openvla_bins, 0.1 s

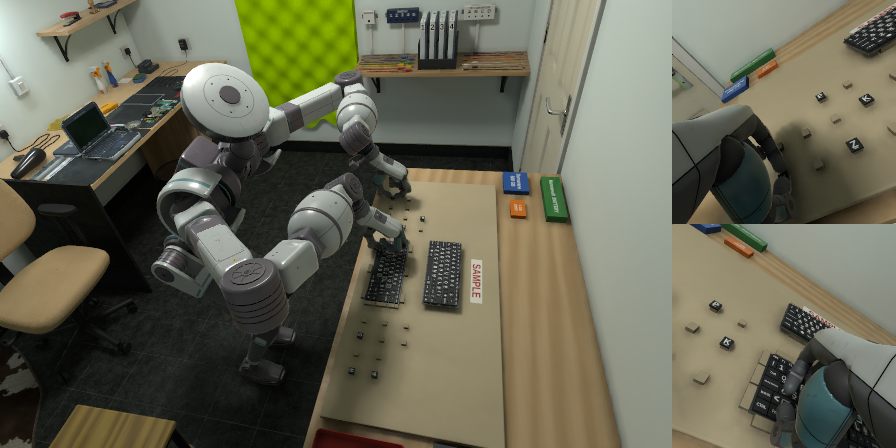R 150 81 1333, 6 74 67, 94 17 -28, 4, tips 24 40 133, 27 75 133, 9 55 93. L 198 -94 1522, 11 75 65, -98 -1 17, 0, tips 24 -43 134, 27 -72 136, 9 -55 79. Camera 964, -11 -75 -65

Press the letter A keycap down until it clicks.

128 126 125 128 128 128 10 128 128 128 128 128 128 128 128 128 127 128 123 128 128 128 0 128 128 128 128 128 128 128 128 128
